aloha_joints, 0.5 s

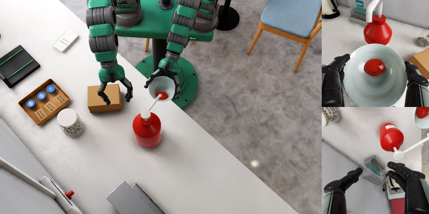R joints -7 13 2 5 4 32 -103, 775 -128 1252, 45 16 -88, -32 95 0, 57, tips 0 -38 146, 12 35 147, -12 36 147. L joints -18 1 0 32 9 0 81, 635 29 1078, 74 -23 -64, -30 -96 0, 124, tips 0 74 146, 12 -64 148, -12 -70 148. Camera 1332 80 2393, -42 -3 -91, -8 100 0
[-0.306, 0.017, -0.003, 0.551, 0.161, 0.003, 1.422, 0.98, 0.000, 0.074, 0.146, 0.012, -0.064, 0.148, -0.012, -0.070, 0.148, -0.122, 0.225, 0.033, 0.083, 0.073, 0.553, -1.806, 0.45, 0.000, -0.038, 0.146, 0.012, 0.035, 0.147, -0.012, 0.036, 0.147]

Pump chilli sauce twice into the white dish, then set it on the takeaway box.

[-0.469, 0.045, -0.070, 0.522, 0.261, 0.019, 1.487, 0.87, 0.000, 0.059, 0.151, 0.012, -0.046, 0.151, -0.012, -0.064, 0.150, -0.057, 0.213, 0.083, 0.073, 0.054, 0.582, -1.949, 0.49, 0.000, -0.040, 0.146, 0.012, 0.039, 0.147, -0.012, 0.039, 0.147]
